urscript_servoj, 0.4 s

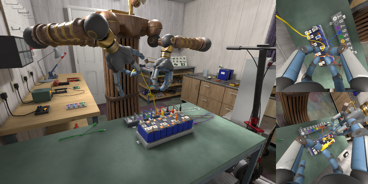R joints 86 88 -86 111 133 -85 12, 504 -356 388, -17 69 -71, 98 22 -2, 6, tips 0 -13 162, 116 0 177, 0 13 161, -115 0 177. L joints 18 85 -89 118 78 -77 106, 520 -157 285, 9 -29 -95, -99 -12 -5, 30, tips 0 25 179, 25 0 179, 0 -25 179, -25 0 179. Torso joints 437. Base. Camera 1030 -773 529, -71 62 -33, 65 76 1
servoj([1.4943, 1.5355, -1.5064, 1.9319, 2.3267, -1.4828, 0.2120]) # right
rq_move(247) # right
set_thumb([0.000, -0.013, 0.162]) # right
set_index([0.116, 0.000, 0.177]) # right
set_middle([0.000, 0.013, 0.161]) # right
set_ring([-0.115, 0.000, 0.177]) # right
servoj([0.3209, 1.4902, -1.5599, 2.0569, 1.3638, -1.3368, 1.8576]) # left
rq_move(215) # left
set_thumb([0.000, 0.025, 0.179]) # left
set_index([0.025, 0.000, 0.179]) # left
set_middle([0.000, -0.025, 0.179]) # left
set_ring([-0.025, 0.000, 0.179]) # left
set_torso([0.437])
set_base([0.000, 0.000, 0.0000])

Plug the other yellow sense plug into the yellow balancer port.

servoj([1.4667, 1.5245, -1.5393, 2.0771, 2.2808, -1.3408, 0.3180]) # right
rq_move(255) # right
set_thumb([0.000, -0.004, 0.155]) # right
set_middle([0.000, 0.000, 0.151]) # right
servoj([0.4935, 1.4492, -1.5320, 2.3030, 1.2098, -1.1351, 1.5429]) # left
set_index([0.026, 0.000, 0.179]) # left
set_torso([0.439])
set_base([0.000, 0.000, 0.0003])
